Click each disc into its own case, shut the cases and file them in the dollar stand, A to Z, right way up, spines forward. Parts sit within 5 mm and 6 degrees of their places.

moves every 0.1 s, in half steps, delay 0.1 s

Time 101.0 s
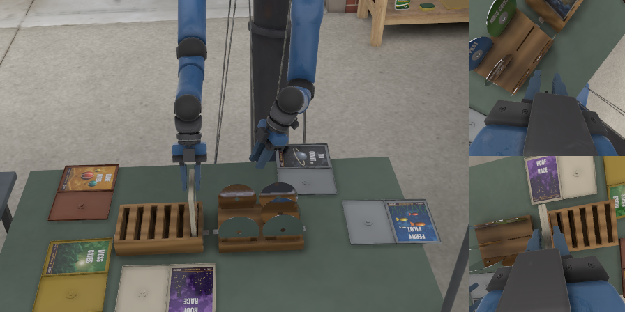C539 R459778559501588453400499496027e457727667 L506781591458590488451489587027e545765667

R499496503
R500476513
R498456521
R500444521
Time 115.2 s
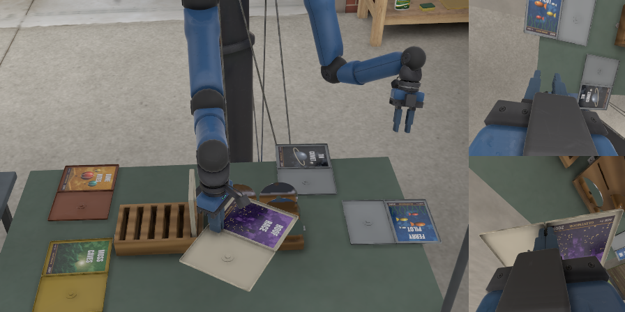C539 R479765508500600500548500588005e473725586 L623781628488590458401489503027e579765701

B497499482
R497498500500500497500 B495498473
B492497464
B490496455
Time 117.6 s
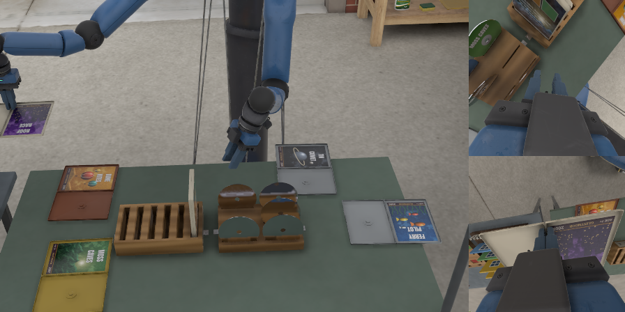C539 R306765650500600499600500505005e369725696 L485781591458590487450489586027e524765667

hold
hold
hold
hold
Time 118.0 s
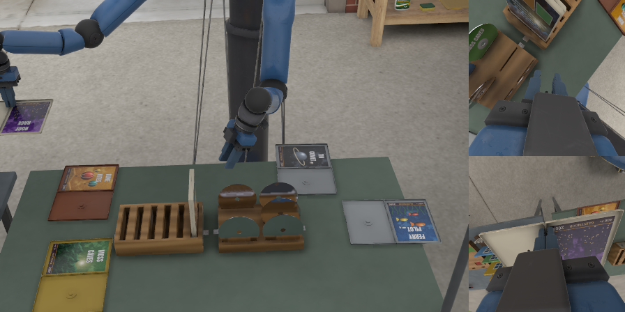C539 R305765652500600500600500504005e369725699 L483781591458590488451489587027e522765667

hold
R520510489500484500500
R542522474500468500500
R552526466500460500500
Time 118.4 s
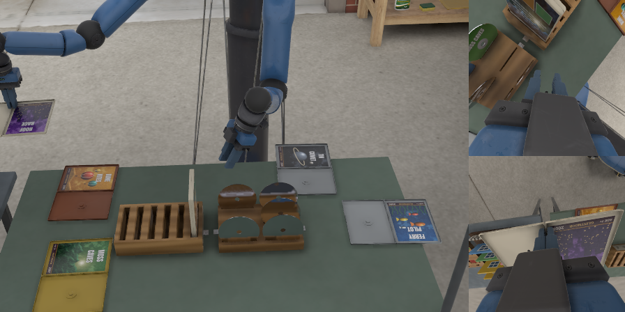C539 R308767651500600500599500512005e370726698 L483781591458590488451489587027e522765667

R553524468500460500500
R553524470500462500500
R554526472500462500500
R554524472499462498500
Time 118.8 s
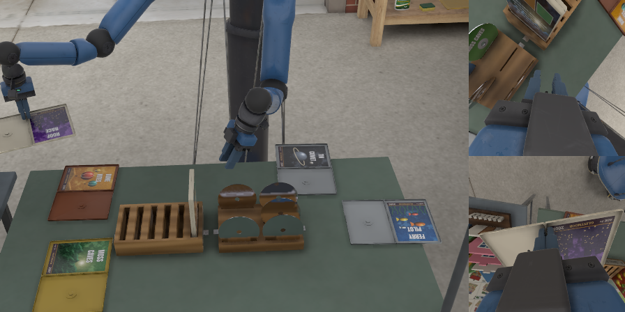C539 R320773644500600500591500541005e377732696 L483781591458590488451489587027e522765667

R552524473499462498500
R555524474500462500500
R557524473500462500500
R557522475500462500500
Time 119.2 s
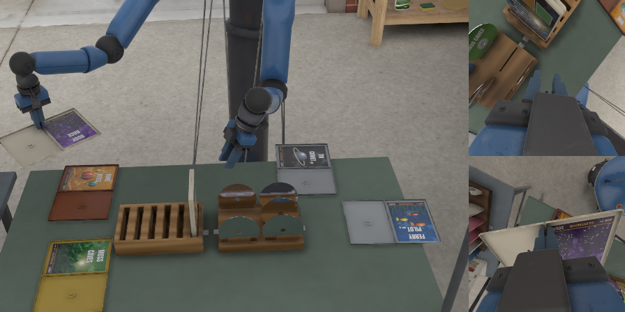C539 R332778638500600500575500566005e384738694 L483781591458590488451489587027e522765667

R556522478499462498500
R556522478499462498500
R558522477500462500500
R558520479498462501500
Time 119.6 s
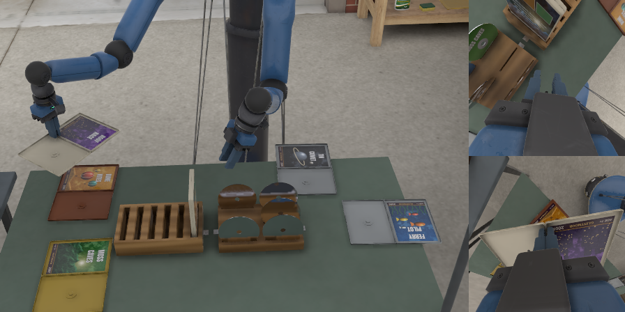C539 R344783633500600500553499585005e391742694 L483781591458590488451489587027e522765667

R558520479499462498500
R560520479499462498500
R561520480500462500500
R560520483500462500500
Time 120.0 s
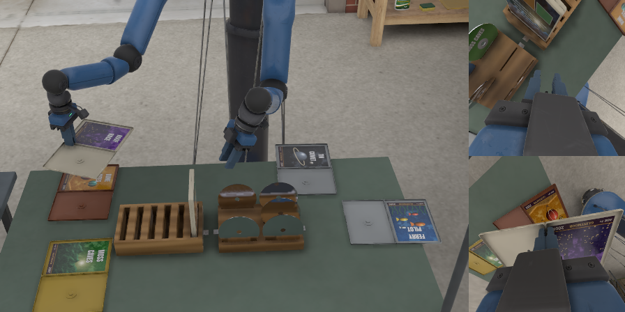C539 R357788628500600500526500597005e399746693 L483781591458590488451489587027e522765667

R560522483499462498500
R560520483499462498500
R562520484500462500500
R562518484500462500500
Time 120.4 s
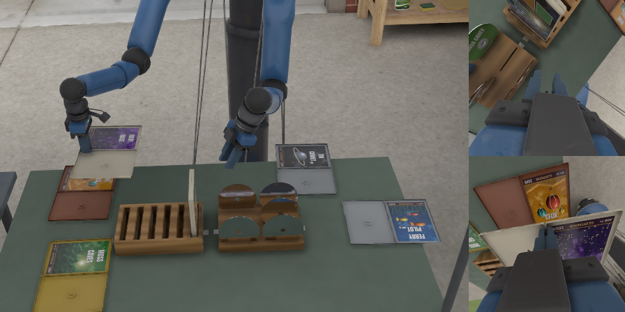C539 R371793624500600501497499600005e405749694 L483781591458590488451489587027e522765667

R560518485499462498500
R561518487499462498500
R561518489500460500500
R561518489500462500500
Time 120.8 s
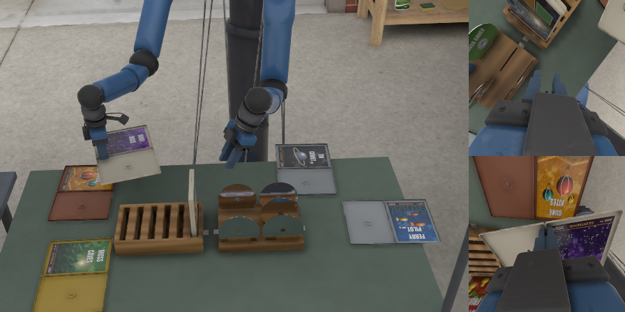C539 R384797621500600501467500594005e412752694 L483781591458590488451489587027e522765667

R561520489499462498500
R561518489499462498500
R561516489500462500500
R560518491500462500500
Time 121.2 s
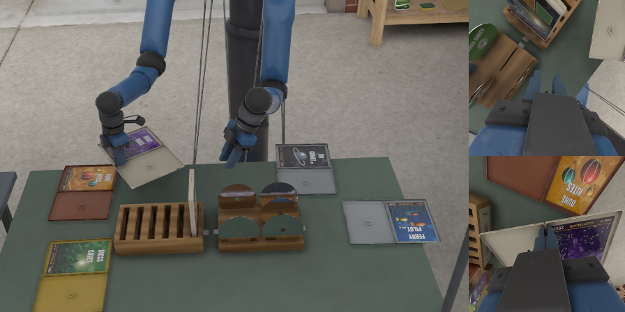C539 R398802618500600501441500581005e418753694 L483781591458590488451489587027e522765667

R561520493499462498500 L504500499500502500500
R561518493499462498500 L523502486496514501500
R559518494500462500500 L544506473490526503500
R559518494500462500500 L553510470489532504500
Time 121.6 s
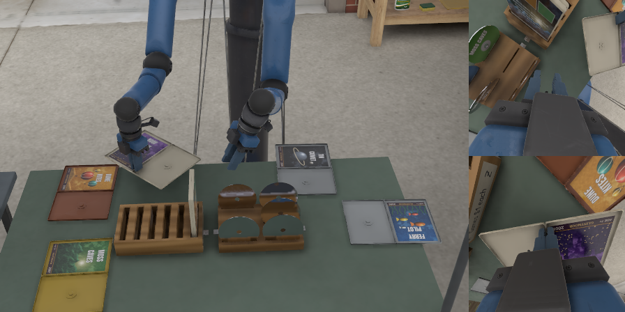C539 R411806616500600500420500560005e423754695 L486781589456589489458490590027e523765666

R557520494500462500500 L552514473490532503500
R553522496499462498500 L547520476490532503500
R552522498499462498500 L542530480490532503500
R548524499500462500500 L527540487492530502500
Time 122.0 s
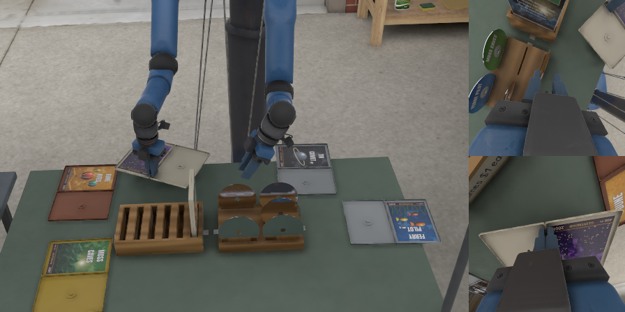C539 R423811615500600500406500534005e428755695 L497786583452587494481497598027e527764662

R544528500500462500500 L512548492494524502500
R538530500500462500500 L495548497496514501500
R530534503500464500500 L485540499498504501473
R518540503499476498500 L487522500
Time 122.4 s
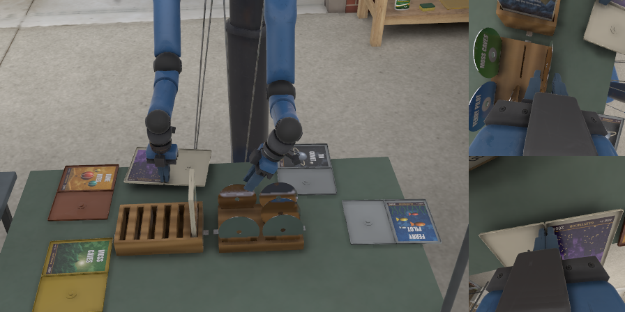C539 R433817615500600500400500505005e432755695 L499796581449586498497500600027e528763660

R507540502500488500517 L494506502
R501524502
R500506500
hold
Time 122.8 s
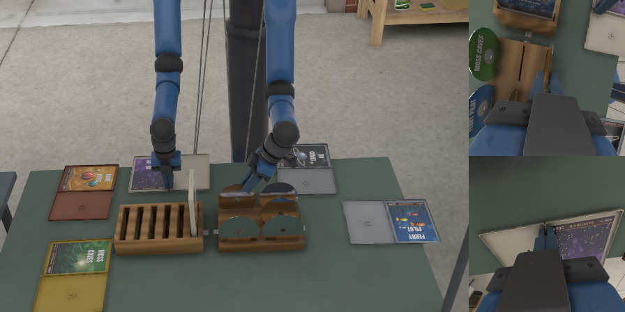C539 R434824616500600500400500497010e433755695 L497797581450586498496500600008e528763661

hold
hold
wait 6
L501494502
L501468502497500499500
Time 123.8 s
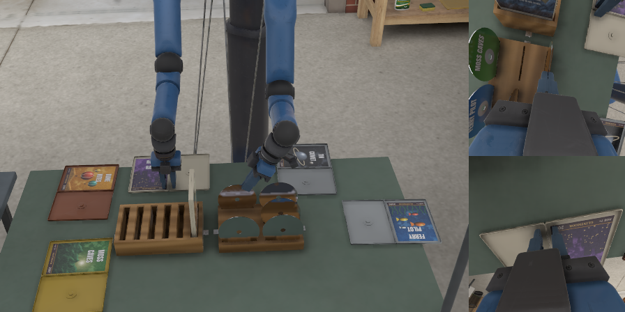C539 R434824615500600500400500497022e433755695 L498797581450586498496500600000e528763661

R500496500498500501500 L499442504491500499500
R501476497492502501500 L497440509485496500500
R505460496484506503500 L493452517485490505500
R510466497474512504500 L483470524495482510500
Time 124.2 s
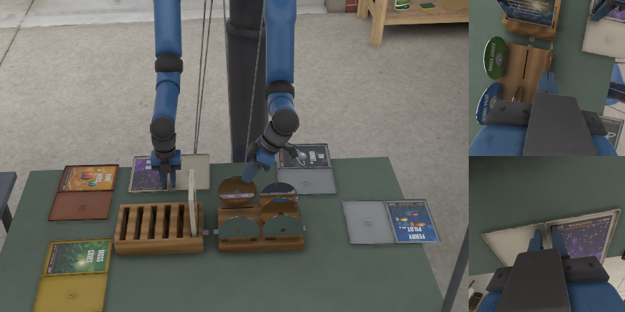C539 R434822615500600498400500497022e433756696 L497788582450586492495507600000e528764663

R512480498468514506500 L474488529509474514500
R513490500466514505500 L466500532516470516500
R513494502466514505503 L463506535518470515500
R513496506466514505500 L459510536518470515500
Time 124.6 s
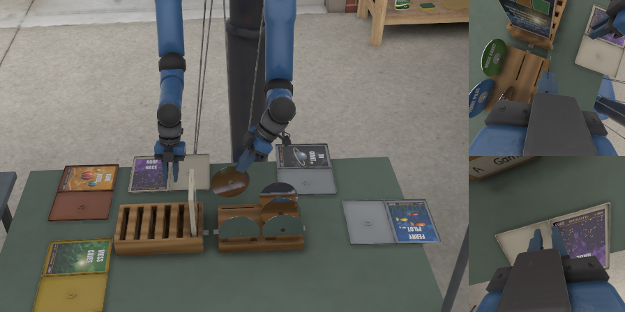C539 R437817615495597476400496508022e435762708 L492784588445582484476503597000e527767671

R512496511466512505505 L458512539518470515500
R511498515466512505500 L458512541518470517500
R511500520465512503503 L458512541518470517500
R507500521465512503500 L458514541518470515500
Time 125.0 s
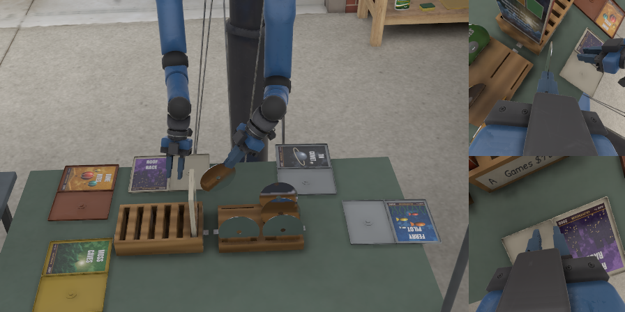C539 R439816617488587453402496519027e435767723 L483787597439577482455486588000e527769682

R501498523465510501503 L460514540518470515500
R497496524465508501500 L462512539518470517500
R491496526463510501503 L462510539518472517500
R484496528461508498500 L463512541518472517500
